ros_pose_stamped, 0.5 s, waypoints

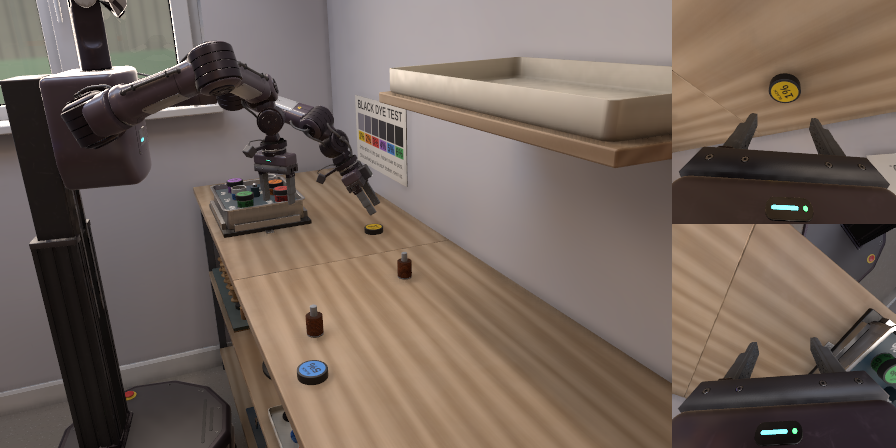R 467 -57 146, 0 0 -100, -73 69 0, 75. L 736 -8 79, 47 -18 -87, 36 93 0, 75. Base. Camera 385 -1538 587, 15 93 -33, 98 -17 -6
right_pose: {position: {x: 0.4668, y: -0.0571, z: 0.1464}, orientation: {x: -0.397, y: 0.918, z: 0.000, w: 0.002}}
right_gripper: {position: 0.0746}
left_pose: {position: {x: 0.7357, y: -0.0076, z: 0.0792}, orientation: {x: 0.178, y: 0.949, z: -0.046, w: 0.255}}
left_gripper: {position: 0.0751}
base: {forward: 0.0000, left: 0.0000, turn_left: 0.000}

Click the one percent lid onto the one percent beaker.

right_pose: {position: {x: 0.4665, y: -0.0572, z: 0.1465}, orientation: {x: -0.397, y: 0.918, z: 0.000, w: 0.002}}
left_pose: {position: {x: 0.7360, y: -0.0077, z: 0.0189}, orientation: {x: 0.178, y: 0.949, z: -0.046, w: 0.256}}
base: {forward: 0.0001, left: 0.0002, turn_left: -0.001}
